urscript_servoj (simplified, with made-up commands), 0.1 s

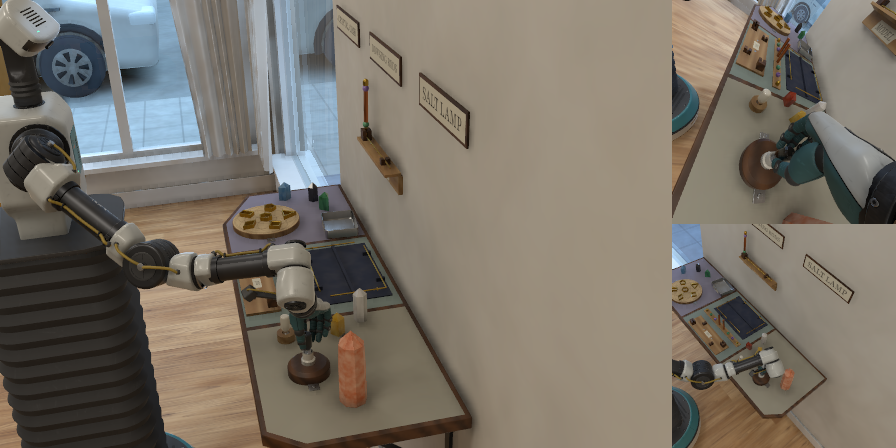R joints 45 32 51 60 -96 -83, 527 -417 87, 0 0 -100, 37 93 0, 16, tips 17 33 124, 22 62 125, 4 65 125, -12 59 122, -27 61 109. Torso joints 445. Base. Camera 348 -1784 1049, 17 88 -44, 98 -21 -4
servoj([0.7777, 0.5534, 0.8939, 1.0387, -1.6767, -1.4418])
rq_move(213)
set_thumb([0.017, 0.033, 0.124])
set_index([0.022, 0.062, 0.125])
set_middle([0.004, 0.065, 0.125])
set_ring([-0.012, 0.059, 0.122])
set_little([-0.027, 0.061, 0.109])
set_torso([0.445])
set_base([0.000, 0.000, 0.0000])

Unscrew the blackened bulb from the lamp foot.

servoj([0.7172, 0.5695, 0.9894, 1.0629, -1.6255, -1.3142])
rq_move(184)
set_thumb([0.016, 0.026, 0.124])
set_index([0.022, 0.069, 0.125])
set_middle([0.004, 0.071, 0.125])
set_ring([-0.012, 0.067, 0.122])
set_little([-0.027, 0.069, 0.109])
set_base([0.000, 0.000, 0.0005])
